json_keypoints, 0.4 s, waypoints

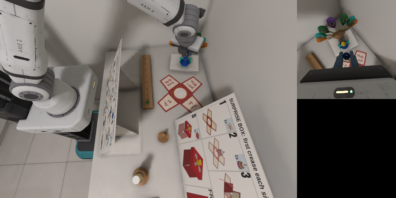R 653 183 174, 24 37 -90, 84 -54 0, 21. Camera 504 -273 636, -6 44 -90, 100 -1 -7
{"arm": {"points": [624.4, 138.7, 282.0, 636.0, 193.8, 174.2, 670.1, 172.1, 174.3]}}

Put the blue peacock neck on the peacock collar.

{"arm": {"points": [637.8, 192.6, 273.5, 654.9, 246.5, 166.0, 685.2, 223.4, 165.9]}}
